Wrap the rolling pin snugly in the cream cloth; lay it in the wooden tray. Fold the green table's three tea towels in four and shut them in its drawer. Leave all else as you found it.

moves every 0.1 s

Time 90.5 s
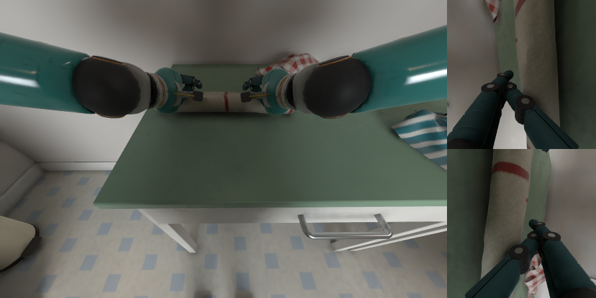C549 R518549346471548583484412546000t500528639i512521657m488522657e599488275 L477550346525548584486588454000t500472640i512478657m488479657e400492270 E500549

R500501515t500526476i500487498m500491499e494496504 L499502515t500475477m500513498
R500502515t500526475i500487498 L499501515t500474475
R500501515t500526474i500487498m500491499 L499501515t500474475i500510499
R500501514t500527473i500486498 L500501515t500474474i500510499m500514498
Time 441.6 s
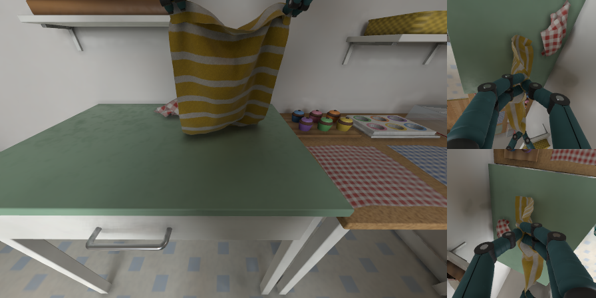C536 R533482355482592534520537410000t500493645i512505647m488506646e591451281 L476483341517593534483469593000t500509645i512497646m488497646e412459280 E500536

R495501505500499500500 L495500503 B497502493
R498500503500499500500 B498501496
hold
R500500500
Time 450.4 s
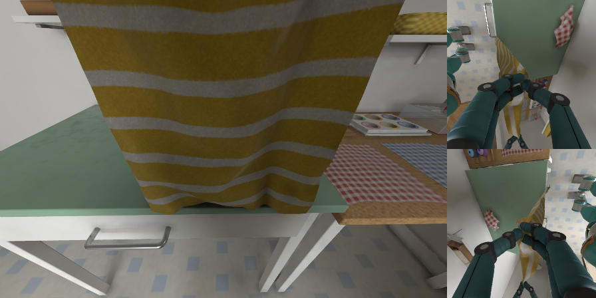C536 R531460288478591535502536407000t500493645i512505647m488506646e613436262 L469460287520591536498464593000t500509645i512497646m488497646e391439263 E500536

R500510490498500500500 L500510489
R500511495 L500512495
R500512497499500500500 L500512497
R500512497 L500512498
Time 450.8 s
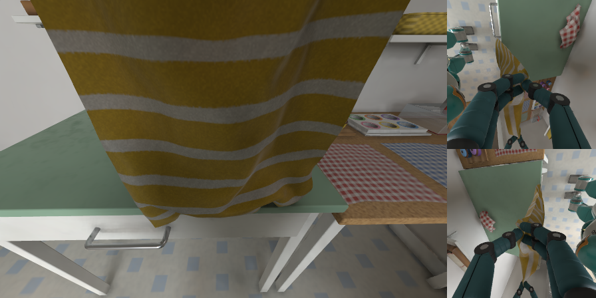C536 R531464285478592534502535406000t500493645i512505647m488506646e614438261 L470464284520592534498465594000t500509645i512497646m488497646e390441262 E500536

R500513497 L500512497
R500512498 L500512498
R500510503 L500510503
R500508509 L500508509
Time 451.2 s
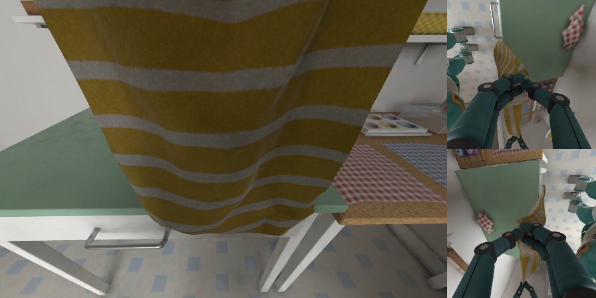C536 R531470285478592533502534406000t500493645i512505647m488506646e615440261 L469470284520592534498465594000t500509645i512497646m488497646e389443263 E500536

R500507512 L500507511
R500506512 L500507513
R500506517501500499500 L500506517
R500505523 L500505522
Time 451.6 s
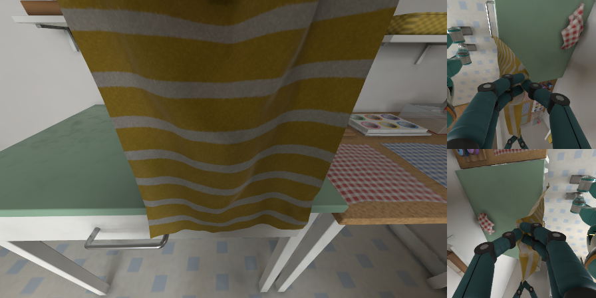C536 R531473291479592534502535406000t500493645i512505647m488506646e614443263 L469473290520592534498465594000t500509645i512497646m488497646e389446264 E500536

R500504526 L500504525501500501500
R500504526501501499500 L500504526
R501504525e495502506 L500504526501500501500
R500504525e496502505 L499504525e504502505
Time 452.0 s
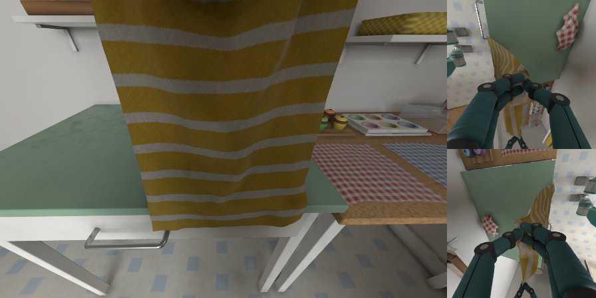C536 R531475302480592534502535406000t500493645i512505647m488506646e612445266 L469474301519592535498465594000t500509645i512497646m488497646e391449266 E500536

R500504525502500500500 L500504525501499501500
R500503525502500499500 L500503525502499501500
R500504525 L500504525
R500504525501501499500 L499504525501500500500
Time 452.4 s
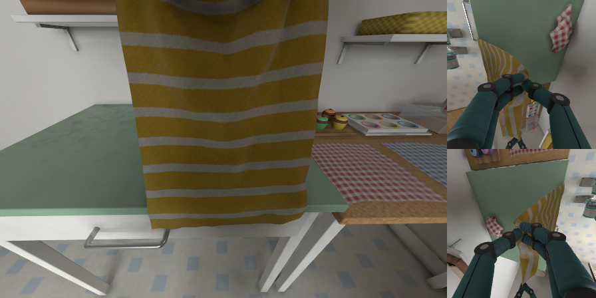C536 R531476312481592535502536407000t500493645i512505647m488506646e609446269 L469476311517592536498464593000t500509645i512497646m488497646e394450269 E500536

R500504526 L500504525502500501500
R500504524 L500504523
R500503514501500500500 L500502514
L500501505
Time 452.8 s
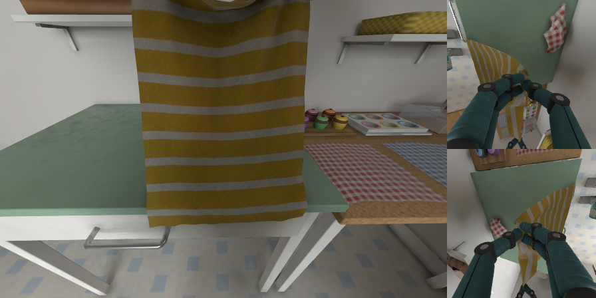C536 R530478323482591536502537407000t500493645i512505647m488506646e606448272 L469477322517591537499463593000t500509645i512497646m488497646e396451271 E500536

L500500500
hold
hold
hold
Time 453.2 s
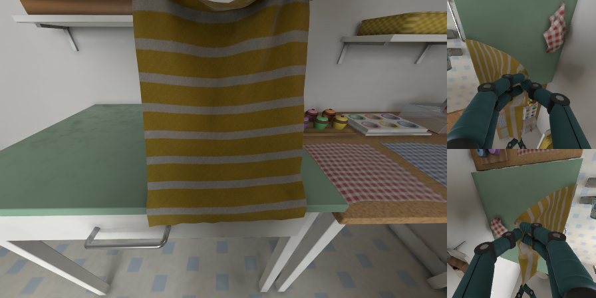C536 R530478323482591537502538407000t500493645i512505647m488506646e606448272 L469477322517591537498462593000t500509645i512497646m488497646e396451271 E500536

hold
hold
hold
hold
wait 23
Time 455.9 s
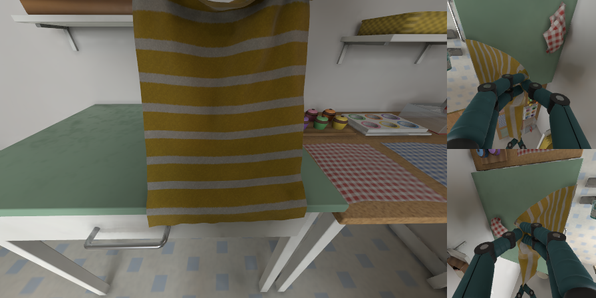C536 R530478323482591537502538407000t500493645i512505647m488506646e606448272 L469477322517591537498462593000t500509645i512497646m488497646e396451271 E500536

R500501509501500500500 L500502509
R500503518502500500500 L500504518501500500500
R500506522 L500505521502500500500
R500505522502500500500 L500504521502500500500
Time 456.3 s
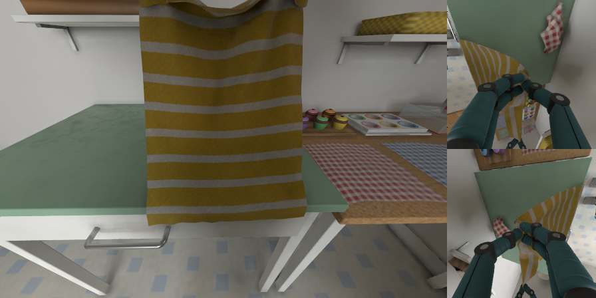C536 R530479329482591538502539408000t500493645i512505647m488506646e604449273 L469479328517591539498461592000t500509645i512497646m488497646e398452272 E500536

R500504521 L500504521502500500500
R501504521502500500500 L500505521502500500500
R500504521503500500500 L500505521502500500500
R500504519 L500505519502500500500
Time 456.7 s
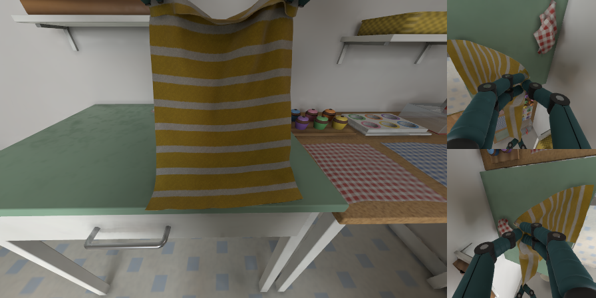C536 R530481338482589541502542409000t500493645i512505647m488506646e601451276 L469481337517590541498459591000t500509645i512497646m488497646e401454275 E500536

R500503512 L500503512
hold
hold
L500499499
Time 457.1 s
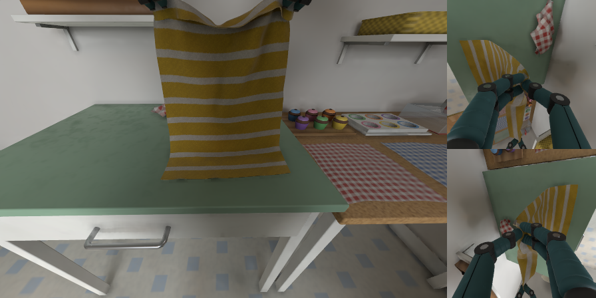C536 R530482341482589541502542409000t500493645i512505647m488506646e600452276 L469481341517589542498458591000t500509645i512497646m488497646e402454275 E500536

hold
hold
hold
R500500500 L500501500
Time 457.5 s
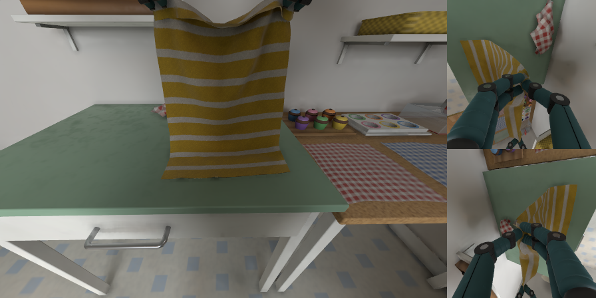C536 R530482341482589541502542409000t500493645i512505647m488506646e600452276 L469481340517589542498458591000t500509645i512497646m488497646e402455275 E500536

hold
hold
hold
hold
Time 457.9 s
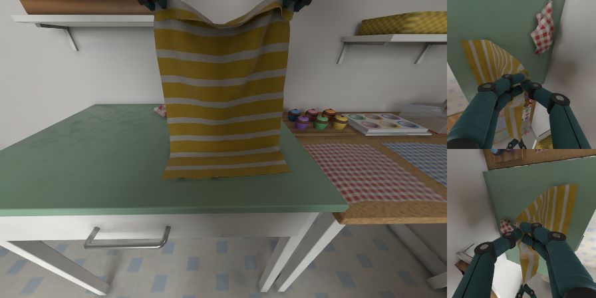C536 R530482341482589542502542409000t500493645i512505647m488506646e600452276 L469482340517589542498458591000t500509645i512497646m488497646e402455275 E500536

hold
hold
hold
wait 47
R501508508500500499500 L500507507500499501500
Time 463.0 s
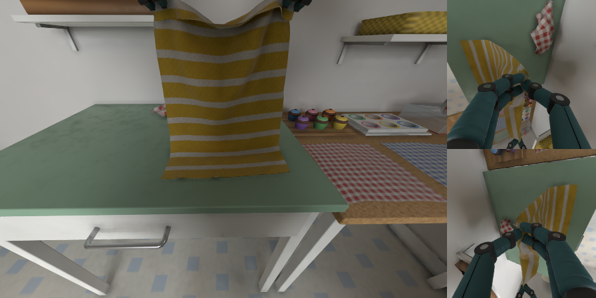C536 R530482341482589541502542409000t500493645i512505647m488506646e600452276 L469482340517589542498458591000t500509645i512497646m488497646e402455275 E500536

R502515516499499498500 L500514513499499501500
R502519519499499497500 L500519515498499501500
R502518519499499497500 L500518515499498502500
R502517518499499498500 L501517515499498502500
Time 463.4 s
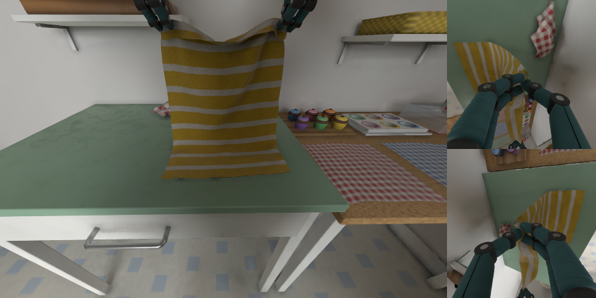C536 R531490350485591539505541409000t500493645i512505647m488506646e596455279 L469490347514591540497460592000t500509645i512497646m488497646e406458277 E500536

R502516518499499498500 L501516515
R502517518 L501517514499499501500
R502518518500500497500 L500517515499498502500
R502517518500499497500 L500517515499498502500
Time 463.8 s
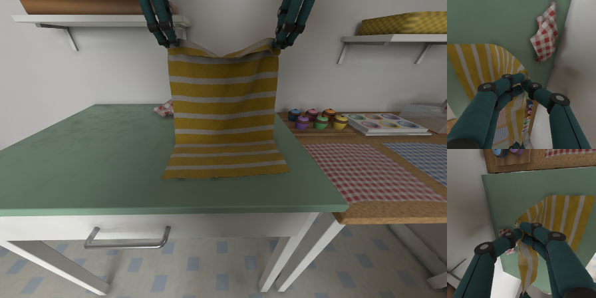C536 R532497358488592538507539408000t500493645i512505646m488506646e590458282 L469497354511592539495462592000t500509645i512497646m488497646e411460280 E500536

R502516517499499498500 L500517514499499501500
R502519514499500498500e488504504 L500519510498499501500
R501521510499500498500 L500520507
R501520508499501498500 L500520506499499502500
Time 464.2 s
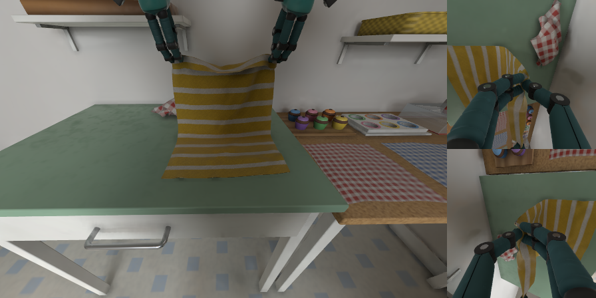C536 R532506364490593536509537408000t500493645i512505646m488506646e585461284 L468506358509593537495464593000t500509645i512497646m488497646e415464281 E500536

R501521508499501499500 L500521505
R501520509499500499500 L500520506499500501500
R501520507498501498500 L499520504499500501500
R500518498 L500518496498499502500
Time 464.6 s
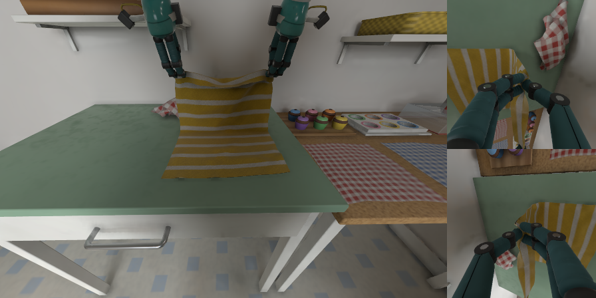C536 R533515367493594534508534406000t500493645i512505646m488506646e580465285 L468515360507594535495466594000t500509645i512497646m488497646e418468282 E500536

R500516489498500499500 L500516488497499502500
R501515485497500499500 L500515484497500501500
R501515484497500499500 L500516484497500501500e491504497
R501516484497501499500 L499516484497499501500
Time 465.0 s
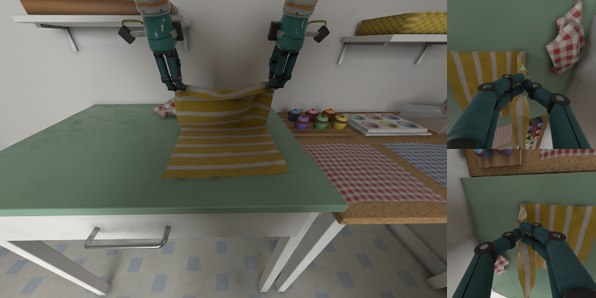C536 R533522360494595531509531405000t500493645i512505646m488506646e583468284 L468522353504595530495470595000t500509645i512497646m488497646e416470281 E500536

R501516484497501499500 L500514484497500501500
R500515485497500499500 L500515484497500501500
R501515485497500499500 L500515484497500501500
R500516484496500499500 L500516484497500501500
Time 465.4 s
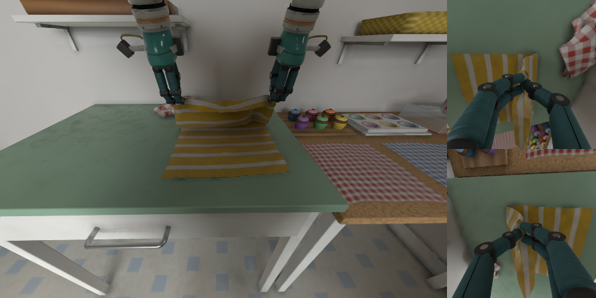C536 R534529353496596526509527404000t500493645i512505646m488506646e587471283 L468528346503596526495474596000t500509645i512497646m488497646e413473280 E500536

R500516484497500499500 L500516484497499501500
R500517484497500499500 L500517484496499501500
R500516485497500499500 L500516485497500501500
R500515485497501499500e504503498 L501516484497500501500
